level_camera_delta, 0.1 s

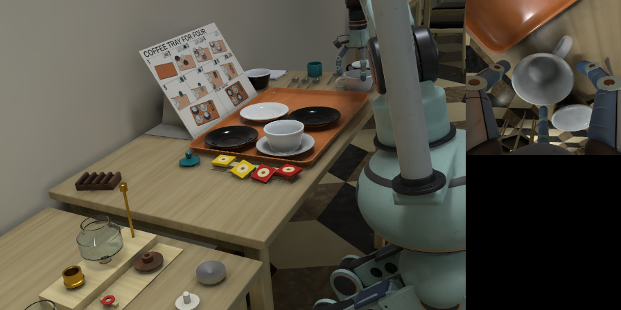R 382 477 1631, 1 100 -1, 1 1 100, 116, tips 0 -66 146, 57 34 147, -57 33 147. Base. Camera 1305, -4 41 91, 99 11 0

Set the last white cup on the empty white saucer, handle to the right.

R500512500500500500500t500500500i501500500m500500500
